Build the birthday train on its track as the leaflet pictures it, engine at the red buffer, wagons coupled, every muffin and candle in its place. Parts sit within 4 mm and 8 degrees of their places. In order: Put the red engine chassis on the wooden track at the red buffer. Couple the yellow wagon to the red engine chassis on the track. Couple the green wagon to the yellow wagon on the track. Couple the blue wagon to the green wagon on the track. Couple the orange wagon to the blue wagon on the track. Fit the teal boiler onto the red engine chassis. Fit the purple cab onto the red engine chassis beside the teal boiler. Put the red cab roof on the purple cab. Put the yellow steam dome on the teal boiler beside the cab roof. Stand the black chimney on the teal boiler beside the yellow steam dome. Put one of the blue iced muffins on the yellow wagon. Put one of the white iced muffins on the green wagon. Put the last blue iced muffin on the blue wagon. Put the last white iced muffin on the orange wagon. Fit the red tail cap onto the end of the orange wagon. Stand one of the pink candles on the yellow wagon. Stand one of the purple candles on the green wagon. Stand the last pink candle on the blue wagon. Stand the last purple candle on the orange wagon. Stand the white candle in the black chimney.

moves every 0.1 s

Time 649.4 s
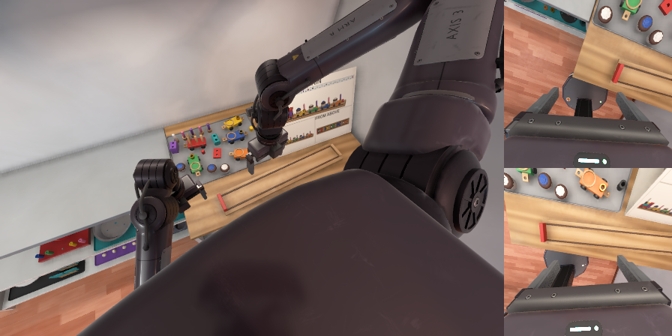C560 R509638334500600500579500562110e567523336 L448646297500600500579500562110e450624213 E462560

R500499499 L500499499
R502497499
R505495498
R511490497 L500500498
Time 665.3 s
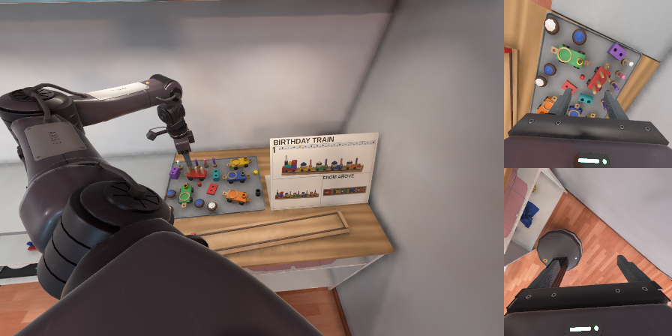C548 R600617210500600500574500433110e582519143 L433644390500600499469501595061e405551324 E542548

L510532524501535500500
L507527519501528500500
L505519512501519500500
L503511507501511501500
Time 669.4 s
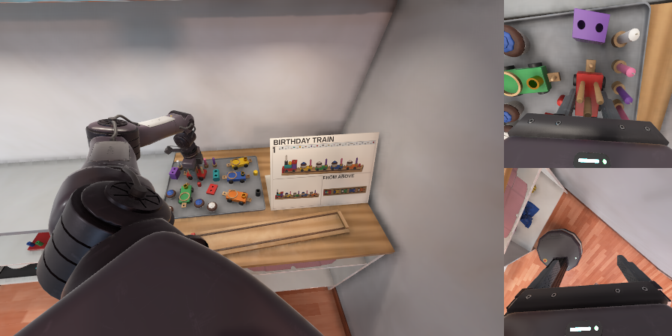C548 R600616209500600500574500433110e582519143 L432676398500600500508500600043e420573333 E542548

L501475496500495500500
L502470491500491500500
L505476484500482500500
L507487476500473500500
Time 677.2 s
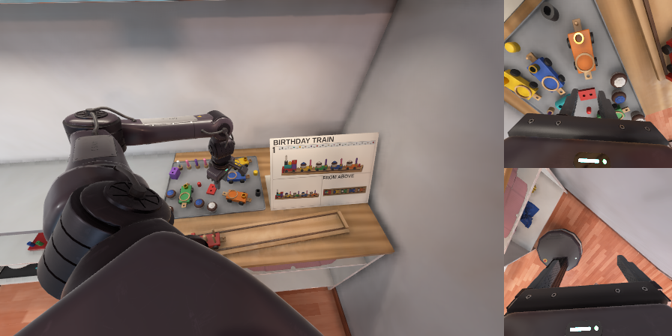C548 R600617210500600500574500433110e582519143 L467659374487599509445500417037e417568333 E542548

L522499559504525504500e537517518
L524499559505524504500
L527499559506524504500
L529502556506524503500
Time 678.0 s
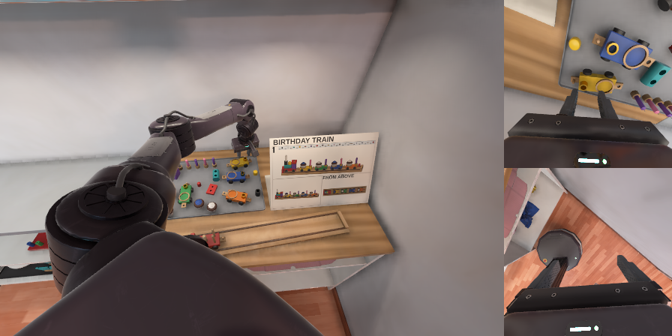C548 R600616209500600500574500433110e581519143 L487665417490596527406499465037e450577343 E542548

L503504508
L500501502
hold
hold
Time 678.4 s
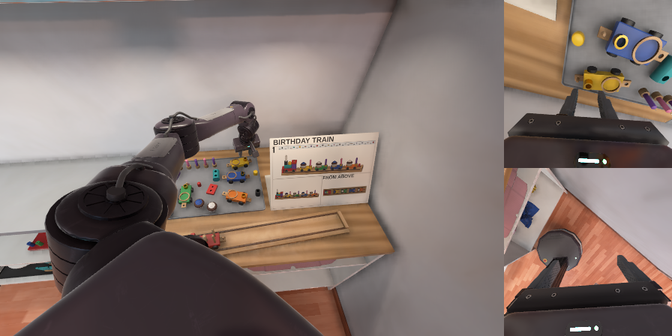C548 R600616209500600500574500433110e581519143 L489666420491595529405500468037e451577343 E542548

L500502499
L499506500
L499510500
L499512499
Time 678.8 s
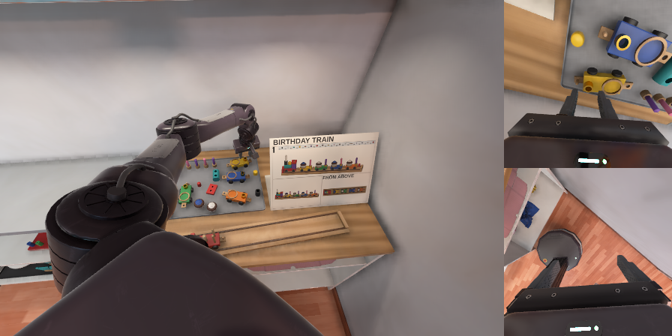C548 R600617209500600500574500433110e581519143 L488669420491595529405500468037e453578343 E542548

L499510499
L500506499
L500503499
hold
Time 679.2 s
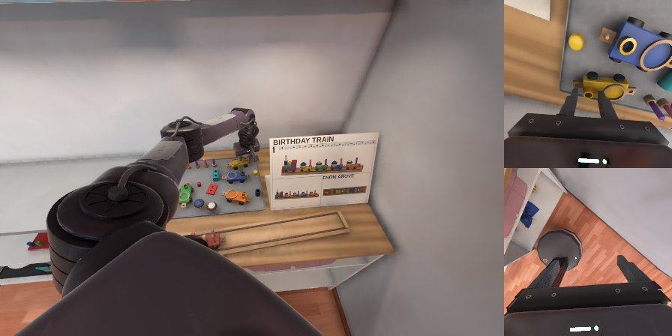C548 R600616209500600500574500433110e581519143 L489672420491595529405500468037e454580342 E542548

hold
L499498498500500500463
hold
L499499499
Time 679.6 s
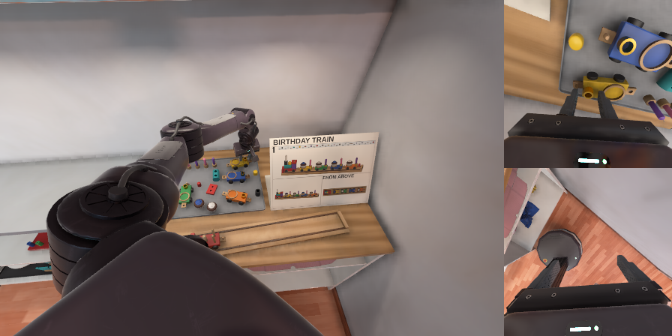C548 R600616209500600500574500433110e581519143 L488672420491595529405500468037e454580342 E542548

hold
hold
hold
hold
hold
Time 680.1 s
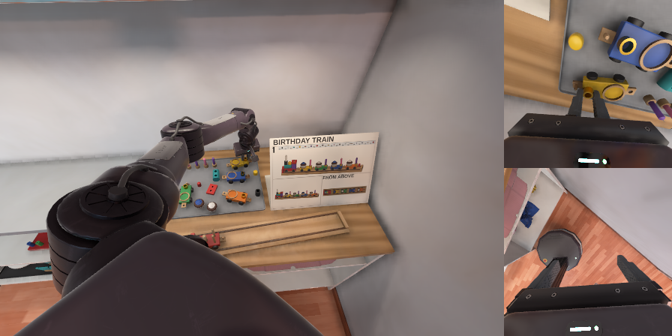C548 R600616209500600500574500433110e581519143 L488672420491595529405500468018e454580342 E542548

L500492499
L500484499
L499470499
L499460498
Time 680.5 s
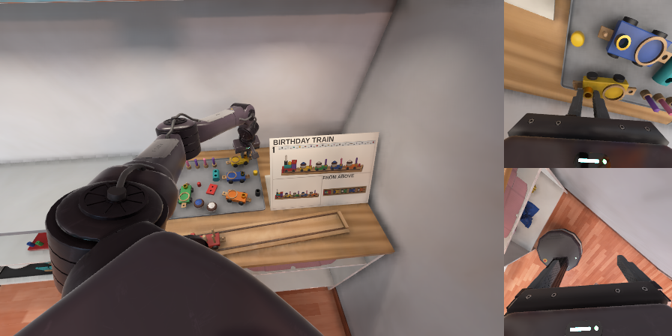C548 R600616209500600500574500433110e581519143 L488666420491595529405500468018e451577343 E542548

L499458496
L498462493
L496475483
L493487471500501501500
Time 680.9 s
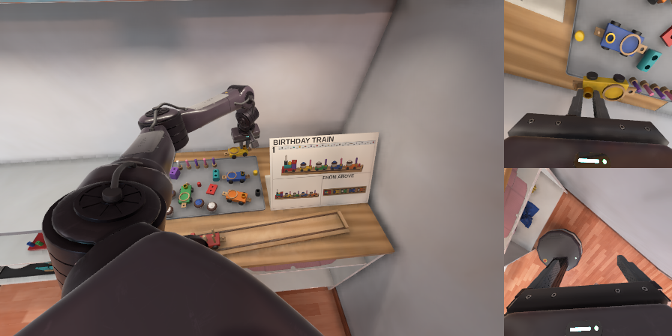C548 R600617209500600500574500433110e581519143 L488650416491595530405501468018e443572343 E542548

L490495456500502501500
L489498444499503500500
L491500438499503500500
L494500435499502500500
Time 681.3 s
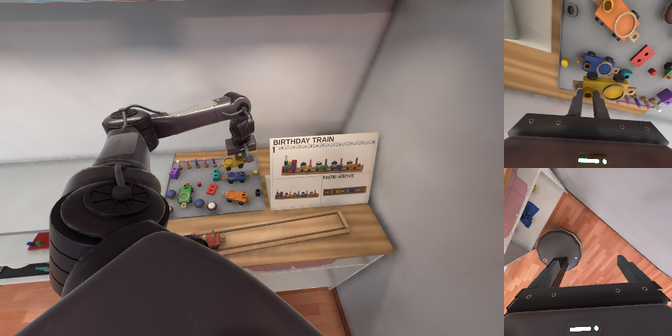C548 R600616209500600500574500433110e582519143 L484649394491595530404500472018e427570338 E542548

L497500434499503500500
L499500434499503500500
L502501434499503500500
L505501436e499498500
